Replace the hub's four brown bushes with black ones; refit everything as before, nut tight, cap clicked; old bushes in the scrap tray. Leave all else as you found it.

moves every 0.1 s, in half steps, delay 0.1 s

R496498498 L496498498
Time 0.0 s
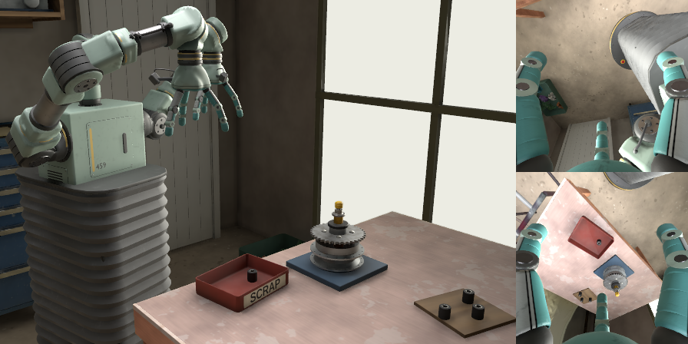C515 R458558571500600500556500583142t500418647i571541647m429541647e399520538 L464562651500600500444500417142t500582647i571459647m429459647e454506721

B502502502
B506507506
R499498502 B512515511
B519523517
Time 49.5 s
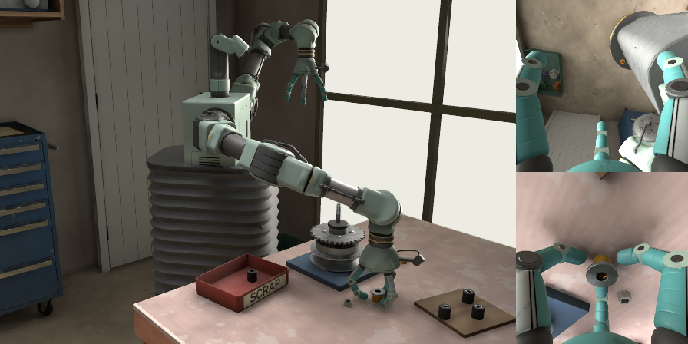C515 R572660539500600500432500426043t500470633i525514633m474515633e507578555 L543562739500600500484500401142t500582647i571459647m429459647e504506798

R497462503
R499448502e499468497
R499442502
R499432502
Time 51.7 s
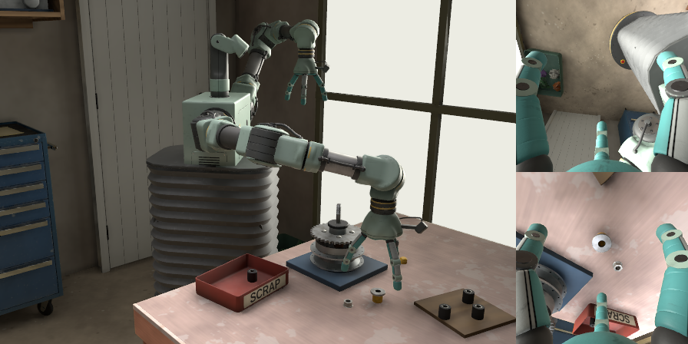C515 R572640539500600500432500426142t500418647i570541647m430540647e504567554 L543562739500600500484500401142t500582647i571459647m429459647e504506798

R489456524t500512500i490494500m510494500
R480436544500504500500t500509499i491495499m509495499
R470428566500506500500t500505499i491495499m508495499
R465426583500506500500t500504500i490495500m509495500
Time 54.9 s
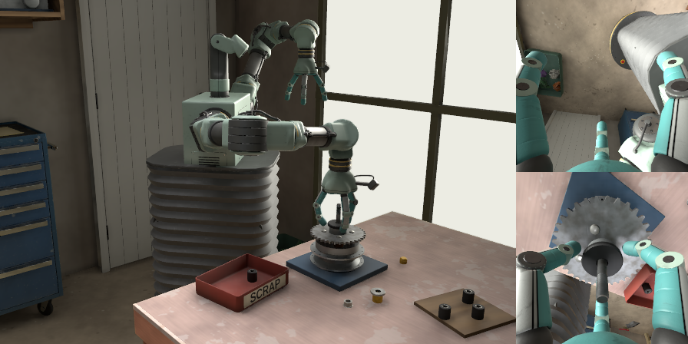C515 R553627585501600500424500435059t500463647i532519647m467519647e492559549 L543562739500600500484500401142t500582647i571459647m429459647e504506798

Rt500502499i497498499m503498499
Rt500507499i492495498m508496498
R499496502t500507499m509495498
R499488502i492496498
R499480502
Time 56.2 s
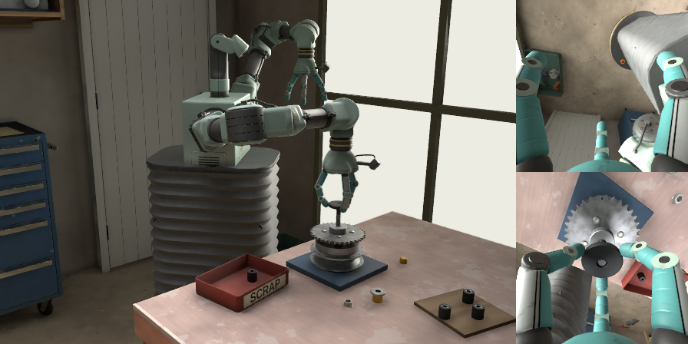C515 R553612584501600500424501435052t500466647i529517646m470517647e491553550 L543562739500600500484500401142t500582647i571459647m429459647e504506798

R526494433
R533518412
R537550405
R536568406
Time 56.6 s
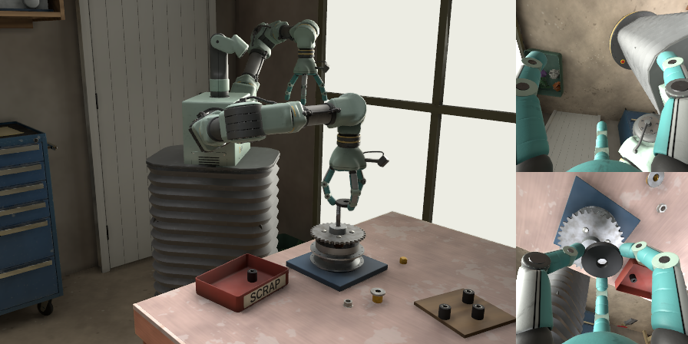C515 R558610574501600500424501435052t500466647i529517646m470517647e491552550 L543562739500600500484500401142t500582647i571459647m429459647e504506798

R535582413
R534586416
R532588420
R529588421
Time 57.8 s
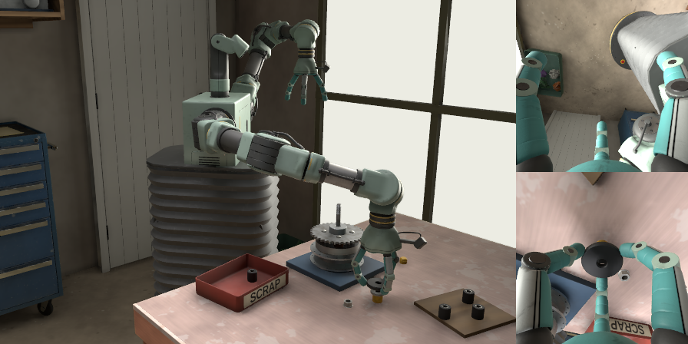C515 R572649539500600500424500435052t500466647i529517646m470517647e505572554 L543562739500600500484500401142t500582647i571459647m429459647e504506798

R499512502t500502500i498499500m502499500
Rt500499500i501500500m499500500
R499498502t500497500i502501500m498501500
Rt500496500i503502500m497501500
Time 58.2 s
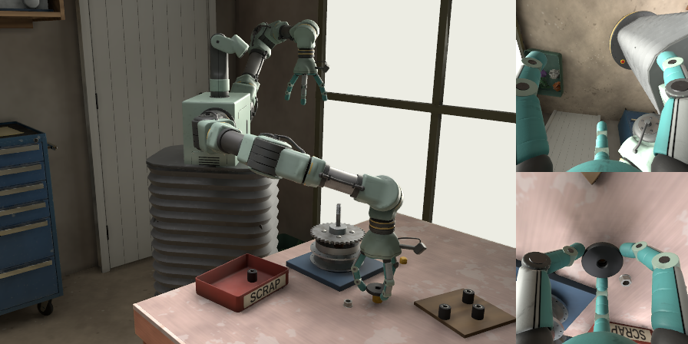C515 R572652539500600500424500435053t500466647i530518647m470518647e505573554 L543562739500600500484500401142t500582647i571459647m429459647e504506798

Rt500496500i504502500m496502500
Rt500495500i504502500m496502500
hold
hold
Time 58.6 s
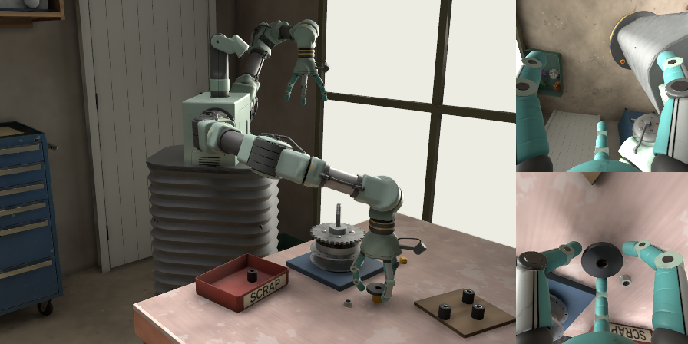C515 R572652539500600500424500435062t500461647i534520647m466519647e505574554 L543562739500600500484500401142t500582647i571459647m429459647e504506798

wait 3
R497492501
R497478501
R497464501
R498468504
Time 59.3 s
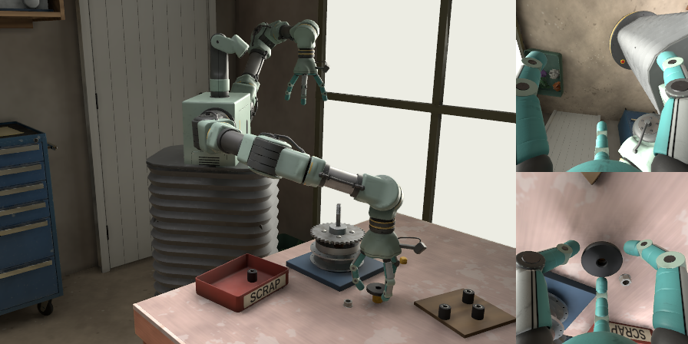C515 R572651539500600500424500435065t500459647i535520647m465520647e505573554 L543562739500600500484500401142t500582647i571459647m429459647e504506798

hold
hold
hold
R495476511
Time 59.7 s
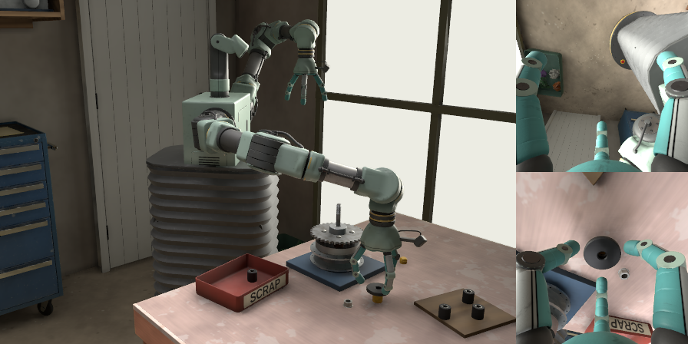C515 R572647539500600500424500435065t500459647i535520647m465520647e504571554 L543562739500600500484500401142t500582647i571459647m429459647e504506798

R490452522
R479426546
R470416566
R463412582e464452488
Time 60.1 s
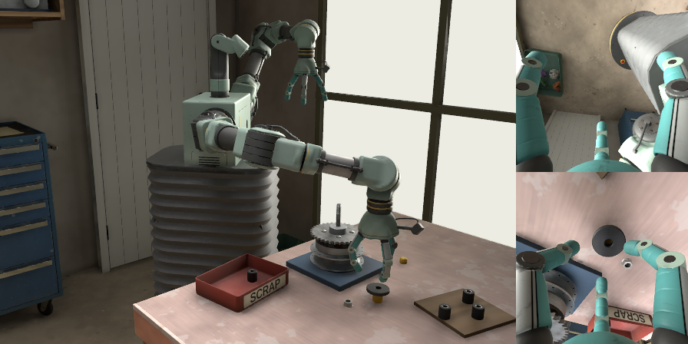C515 R570639544501600500424500435065t500459647i535520647m465520647e502568552 L543562739500600500484500401142t500582647i571459647m429459647e504506798

R461414590e468452492
R462416593
R461418595
R460418592
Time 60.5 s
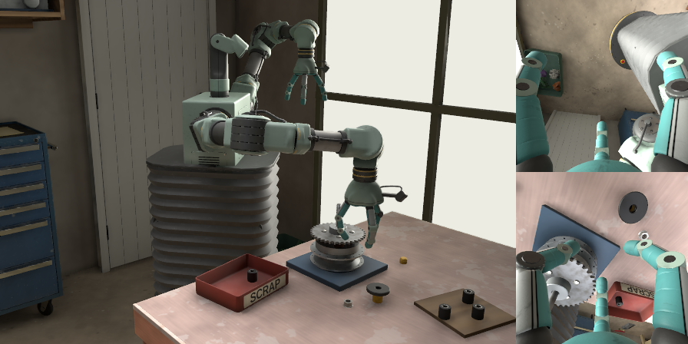C515 R564624560501600500424500435065t500459647i535520647m465520647e494559550 L543562739500600500484500401142t500582647i571459647m429459647e504506798

R460418592
R460422592
R462432588
R469462574
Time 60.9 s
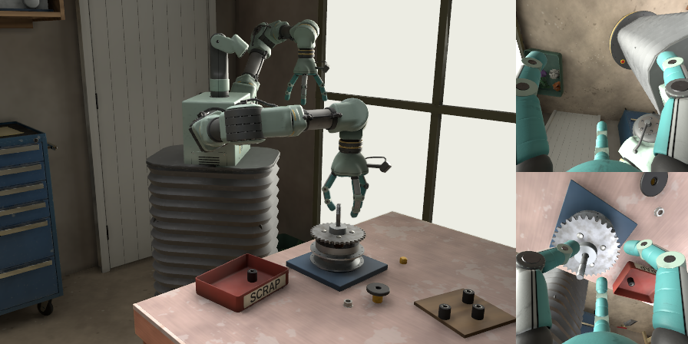C515 R557610576501600500424500435065t500459647i535520647m465520647e491553550 L543562739500600500484500401142t500582647i571459647m429459647e504506798

R478492554
R487508529
hold
R497500503
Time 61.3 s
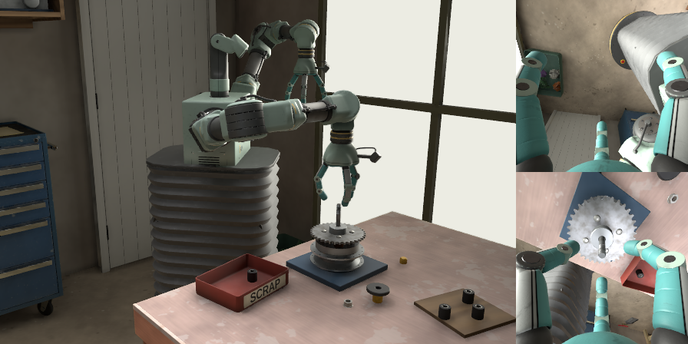C515 R554608585501600500424500435065t500459647i535520647m465520647e491551551 L543562739500600500484500401142t500582647i571459647m429459647e504506798

hold
hold
R497516501t500503499i496498499m504498499
R499536502t500509498i489494497m511494497
R499560502t500504499i495497499m505497499
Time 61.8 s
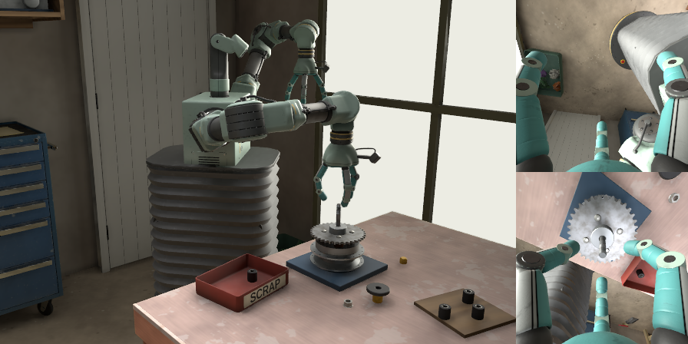C515 R553609585501600500424500435065t500459647i535520647m465520647e491552551 L543562739500600500484500401142t500582647i571459647m429459647e504506798

R499570502t500499501i502501501m498501501
R499572502t500496501
R499566502500500500500
R498554504
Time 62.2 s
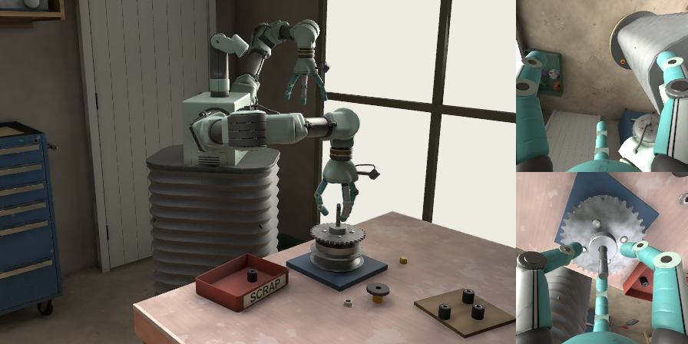C515 R554621585500600500424500435058t500462647i532518646m468518647e493557550 L543562739500600500484500401142t500582647i571459647m429459647e504506798

R497542503
R497524501
hold
hold
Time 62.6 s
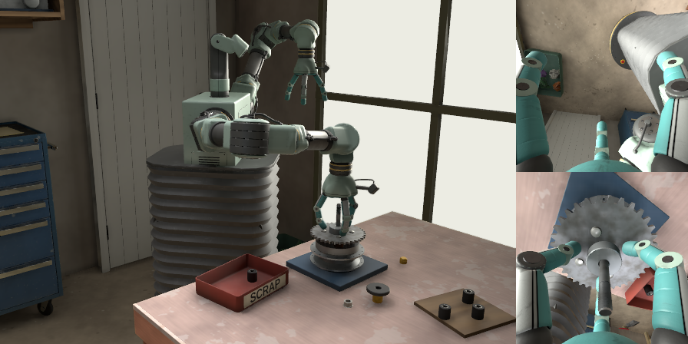C515 R554630585500600500424500435061t500461647i533519647m467519647e493561549 L543562739500600500484500401142t500582647i571459647m429459647e504506798

Rt500504500i496498500m504498500
Rt500512500i489494500m511494500
Rt500512500
Rt500512500i490494500m511494500
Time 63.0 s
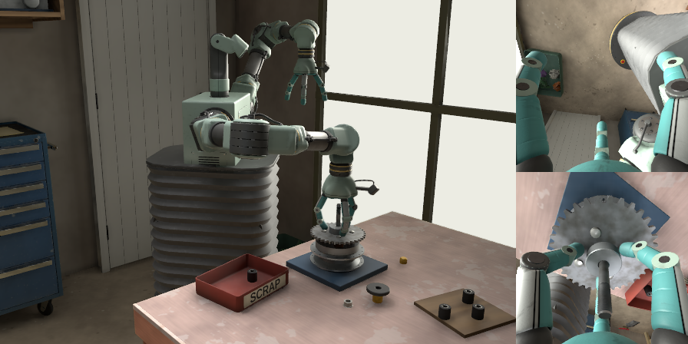C515 R553630585500600500424500435049t500468647i528516647m472516647e493561549 L543562739500600500484500401142t500582647i571459647m429459647e504506798

Rt500507497i488493495m511494495
Rt500522488i469482481m530483481
Rt500535477i455474462m544475462
Rt500537476i453474459m545475460
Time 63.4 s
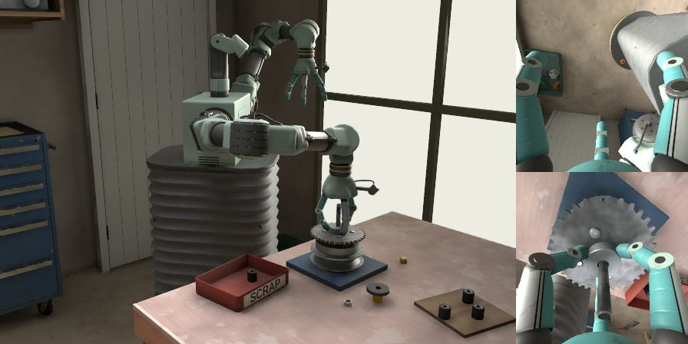C515 R553630585500600500424500435041t500473646i526514646m475513646e493561549 L543562739500600500484500401142t500582647i571459647m429459647e504506798

Ri454475460
Rm544476462
Ri454475461
R497496501502502501500
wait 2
R499490502
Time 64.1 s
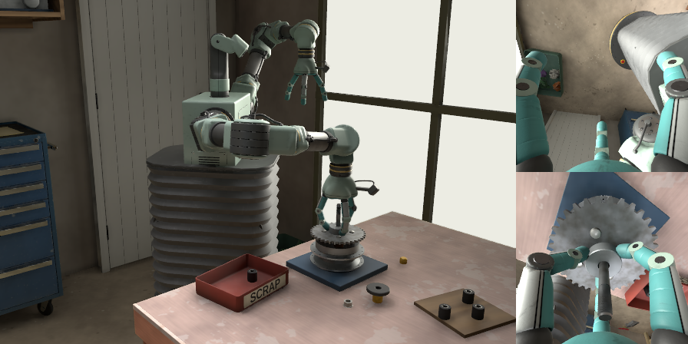C515 R554630585500600500424500435040t500474645i526514646m476513646e494561550 L543562739500600500484500401142t500582647i571459647m429459647e504506798

R498482504
R498476504
R498470504
R498466504t500534479i453475460m545477462
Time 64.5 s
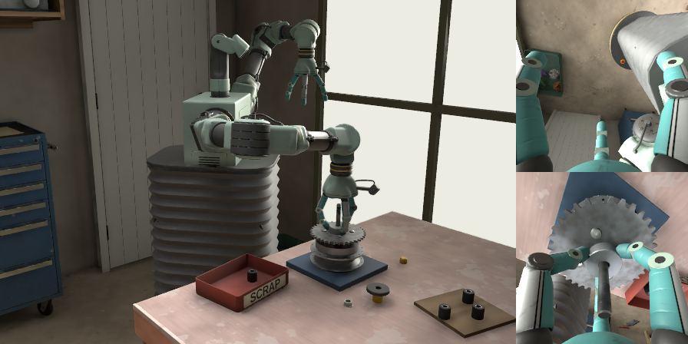C515 R554630585499600500424499435039t500474645i526514646m475512646e494561550 L543562738500600500484500401142t500582647i571459647m429459647e504506798

R498460504t500535477i454475460m545477461
R498460504
R498462504
R498458504
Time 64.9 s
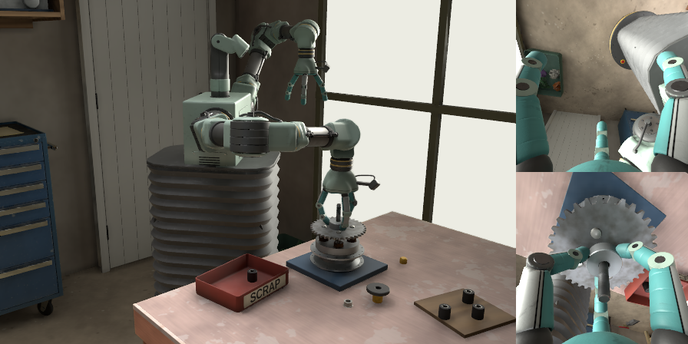C515 R554626585500600501424500435039t500475644i526513646m475512645e493560550 L543561739500600500484500401142t500582647i571459647m429459647e504506798

hold
R497484503t500533479
R497496503
R497498503
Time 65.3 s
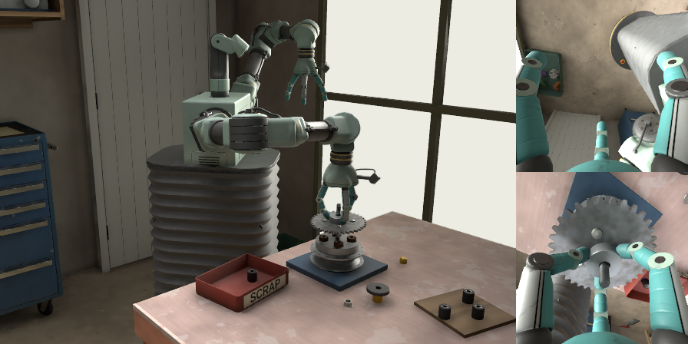C515 R554622585500600500424500435039t500475644i526514646m475512645e493558550 L543562739500600500484500401142t500582647i571459647m429459647e504506798

hold
R497490503t500532480i455475463m544478464
R497472503t500530483i458476467m542480468
R497454503t500528484i459477469m541481470
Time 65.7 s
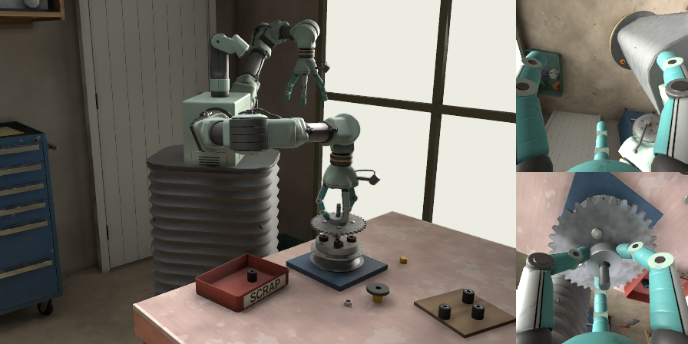C515 R554623585500600500424500435039t500475644i526514646m475512645e493558550 L543562739500600500484500401142t500582647i571459647m429459647e504506798

R498434504t500527485i460478471m539482472e501468507
R498424504t500526486i461479472m539482473e500462509
R498420504498500499500i462479473m538482474e500462509
R497420503t500525487i462479474m537483475e502466510
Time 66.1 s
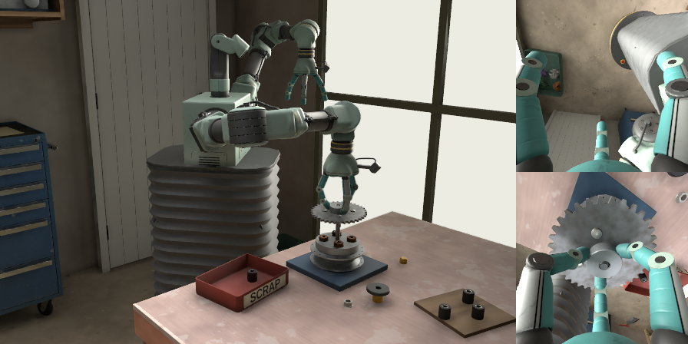C515 R554613585500600501424500435039t500475644i526514646m475512646e492554550 L543562738500600500484500401142t500582647i571459647m429459647e504506798

R499428502e502468510
R500438504e504470511
R513448515t500524488i463480475m537483476e520468518
R530456531e540468527
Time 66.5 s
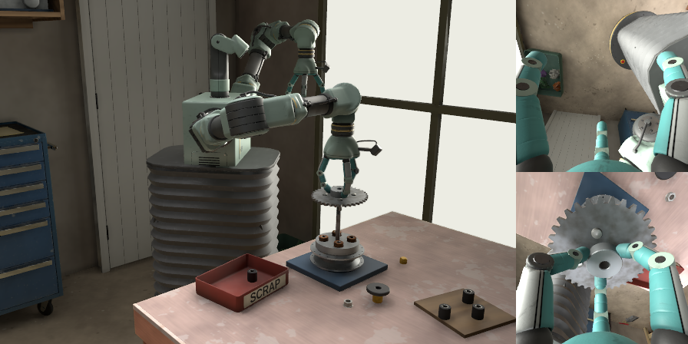C515 R554603585500600500424500435039t500475644i527514646m475512646e492549552 L543562739500600500484500401142t500582647i571459647m429459647e504506798

R559466553e571472541
R581482572e595478556
R591512581e604494561
R587544579e601514559
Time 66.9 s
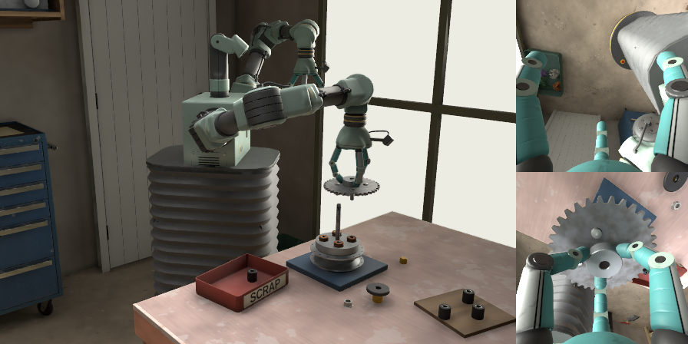C515 R565599594499600500424500435040t500474644i527513646m475512646e502544558 L543562739500600500484500401142t500582647i571459647m429459647e504506798

R578570571e592534553
R570586563e584546551
R564594558e578556551
R562598557e574560554
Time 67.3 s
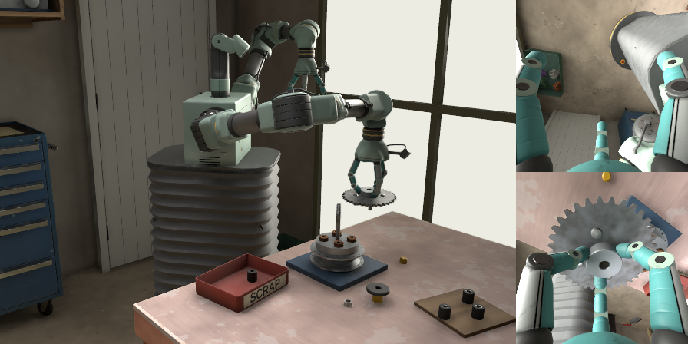C515 R580613607499600500424499435040t500474644i527513646m475512646e519549568 L543562739500600500484500401142t500582647i571459647m429459647e504506798

R562598557e574562560
R562596557
R556592550m536484476
R545588540
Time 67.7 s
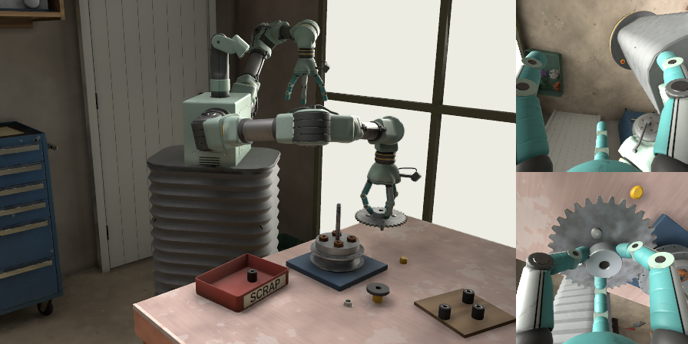C515 R591632617499600500424499435040t500474644i527513646m475512646e532560577 L543562739500600500484500401142t500582647i571459647m429459647e504506798

R531574527
R517558516
R506536507
R499518502
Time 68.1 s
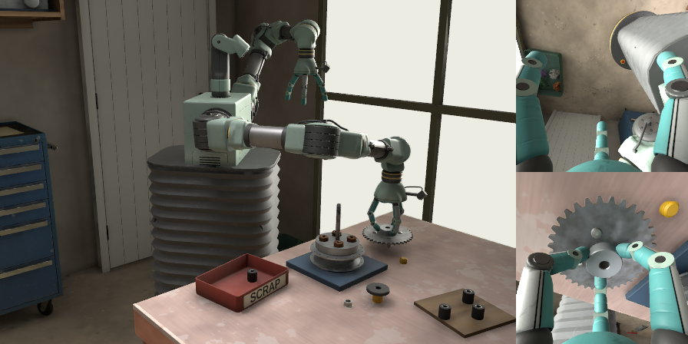C515 R597646622499600500424499435040t500474644i527513646m475512646e539570585 L543562739500600500484500401142t500582647i571459647m429459647e504506798

R497508501
R497504501
R497504501
R496504500
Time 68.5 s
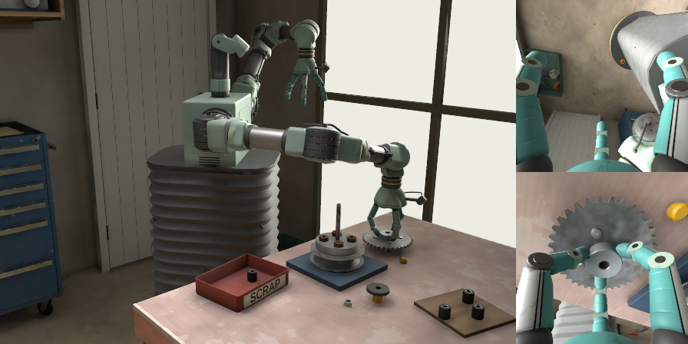C515 R598650622500600500424500435040t500474644i527513646m475512646e539573586 L543562739500600500484500401142t500582647i571459647m429459647e504506798

R496504498
hold
Ri463482476m536486477
hold
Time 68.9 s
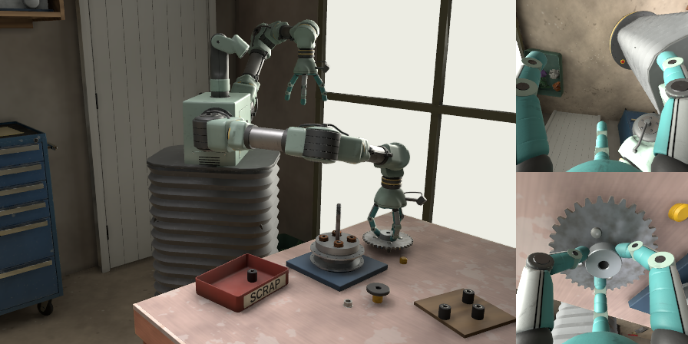C515 R598650622500600499424500435040t500474645i527513646m475511645e540573586 L543562739500600500484500401142t500582647i571459647m429459647e504506798

hold
R496504498t500513494i480490491m520492491
R497500503t500499500i499500500m501500500
R497498503t500498500i501500500m499500500
Rt500498500i502501500m498501500
R496498500t500497500i502501500m497502500
R496492500t500492500i505504500m493505500
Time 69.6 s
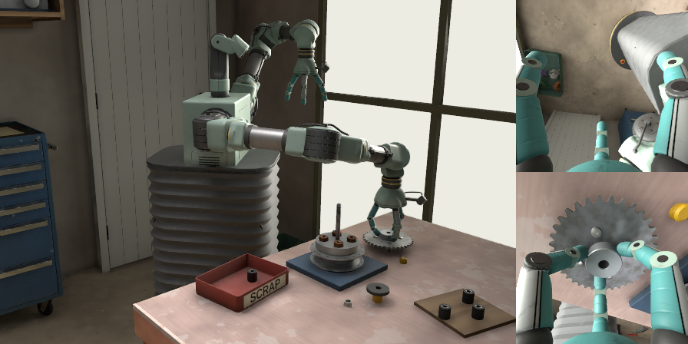C515 R598650623500600500424500435045t500471645i529514646m473512646e540573587 L543562739500600500484500401142t500582647i571459647m429459647e504506798

R496478498t500490501i507507500m492507501
R498460499t500492501m494506501
R498444499t500495501i503503500
R498436499i500501500m499502500
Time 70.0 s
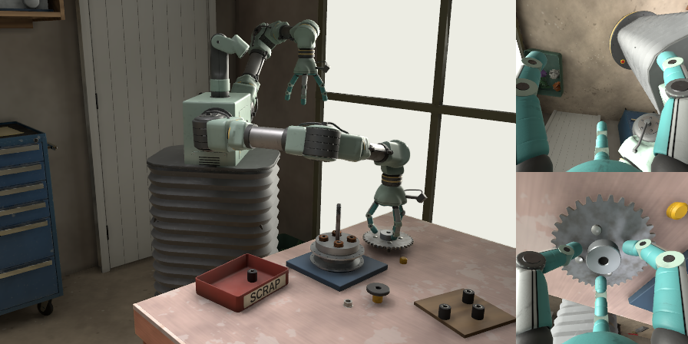C515 R598647623500600500424500435062t500462646i535520646m466518646e540571586 L543562739500600500484500401142t500582647i571459647m429459647e504506798

R496436500
R497440501
R498458499
hold
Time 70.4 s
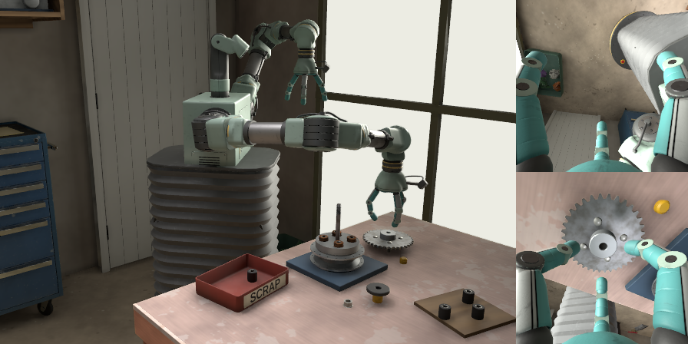C515 R598636623500600500424500435065t500459646i536521646m465520646e539564586 L543562739500600500484500401142t500582647i571459647m429459647e504506798

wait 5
R496498498
hold
hold
Rt500497501i502501501m498501501
Rt500488503i510506503m490506503
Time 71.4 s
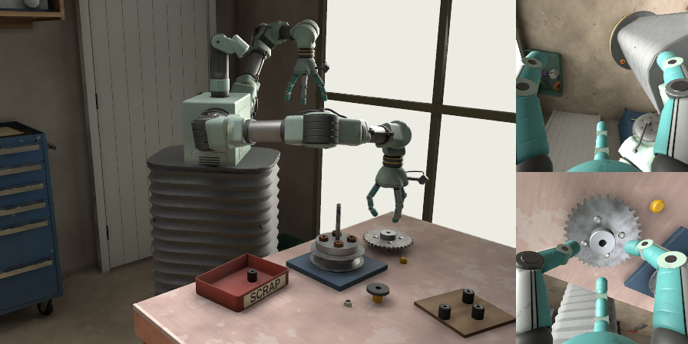C515 R598634622500600500424500435065t500459646i536521646m465520646e539563586 L543562739500600500484500401142t500582647i571459647m429459647e504506798

Rt500474503i523513503m477513503
Rt500469501i530517500m470518500
Rt500473498i526515497m474515497
Rt500482497
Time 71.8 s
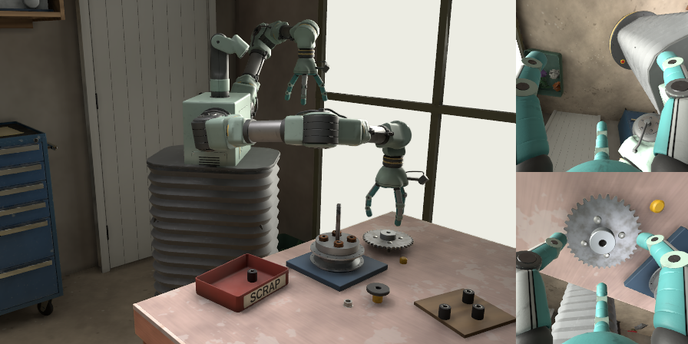C515 R598634622500600500424500435112t500436650i556532650m444532650e539563586 L543562739500600500484500401142t500582647i571459647m429459647e504506798

hold
hold
hold
R488478492499516497500t500513500i493496500m507496500
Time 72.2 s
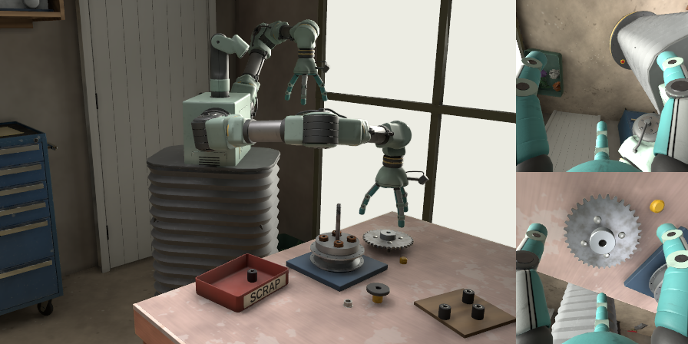C515 R598634622500600500424500435142t500418647i571541647m430541647e539563586 L543562739500600500484500401142t500582647i571459647m429459647e504506798

R476458485500536496500t500513500i489494500m510494500
R456438471501560494500t500511499i490494500m510494500
R436432458501574492500t500506499i491495499m509495499
R423432447503582493500t500506500i490494500m509495500
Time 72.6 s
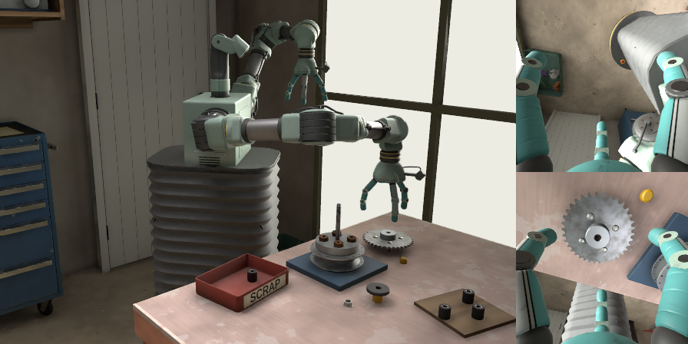C515 R595628620502600499413501450124t500430647i561535647m439535647e535560581 L543562739500600500484500401142t500582647i571459647m429459647e504506798

R416438442503584493500t500505500i490494500m510495500
R415442441505586494500t500506500i489494500m510494500
R414446443505586494500t500506500i490494500m510494500
R412454442506586492500t500507500i490494500m510494500
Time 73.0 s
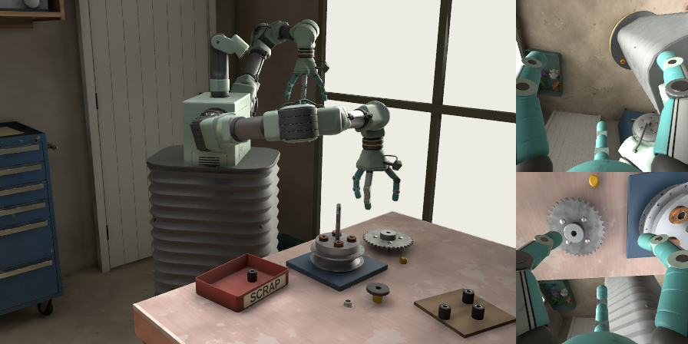C515 R581617610507600499400507499103t500437647i550529647m450529647e521555567 L543562739500600500484500401142t500582647i571459647m429459647e504506798

R409470439508586493500t500508500i490494497m510494498
R406494437508586493500t500509500i490494494m510494495
R407518438510586493500t500509500i490494490m510494490
R410540442511586494500t500509500i489494489m511494488
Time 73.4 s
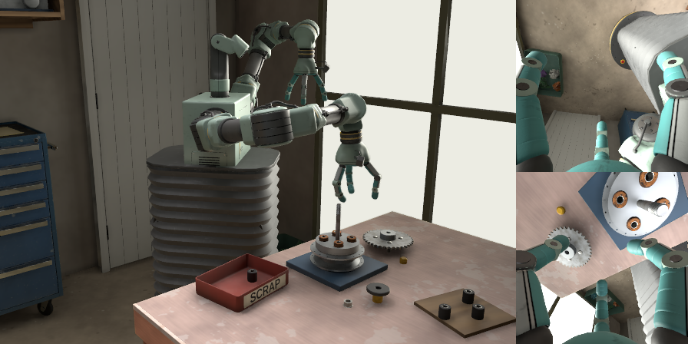C515 R565612600512599499414511551077t500447647i537521644m462522645e504556555 L543562739500600500484500401142t500582647i571459647m429459647e504506798

R419554446511582494500t500511494i490494492m510494491
R428564452509564495500t500512490i492495495m509495495
R438568458506542496500t500512488i498499498m503498498
R454562470t500512491i497498499m503498499
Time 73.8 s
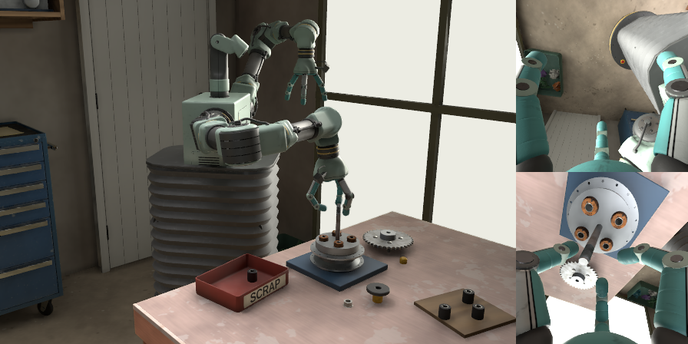C515 R550621589515599499449509586049t500460642i525514633m475514633e486565547 L543562739500600500484500401142t500582647i571459647m429459647e504506798

R471552482500508500500t500509495i498499500m502499500
R485532493t500507498
Rt500497503i497498499m504498499
R497502501t500502499i488493493m512493493
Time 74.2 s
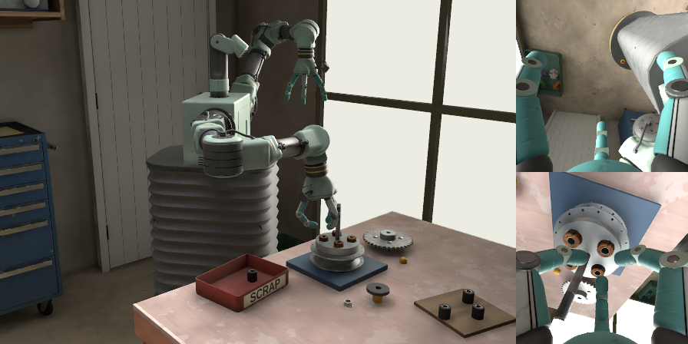C515 R544631585516599498458508590036t500473633i522513632m478513633e478571544 L543562739500600500484500401142t500582647i571459647m429459647e504506798

Rt500500499i500500501m499500500
Rt500504498i503502502m497502502
hold
hold
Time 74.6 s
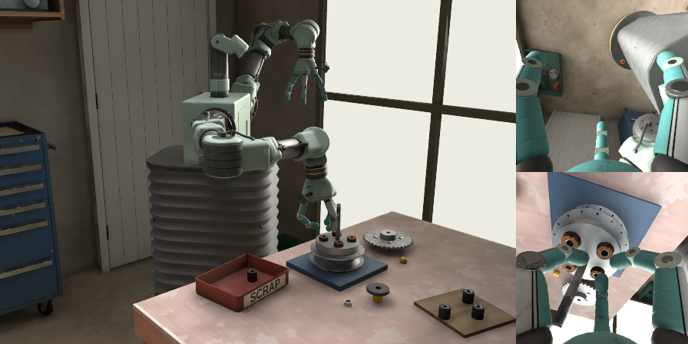C515 R544631585516599498458508590030t500473633i519511632m481511631e478571544 L543562739500600500484500401142t500582647i571459647m429459647e504506798

hold
hold
R501496503
hold
hold
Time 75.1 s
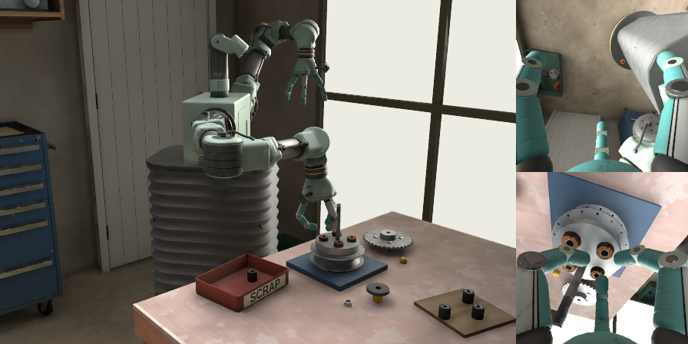C515 R544631585516599498457508590034t500475633i522512633m479512633e478571544 L543562739500600500484500401142t500582647i571459647m429459647e504506798

hold
R499510502501500498500
R499524502
R497534501
R499532502
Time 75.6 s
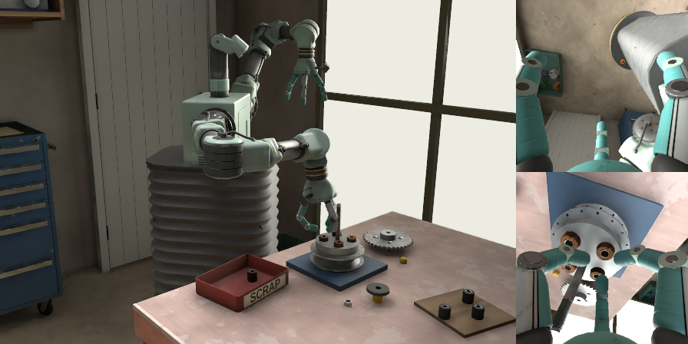C515 R544633585516599499457508590034t500475633i522512633m479512633e478572544 L543562739500600500484500401142t500582647i571459647m429459647e504506798

R499528502
R499522502
hold
R497504501
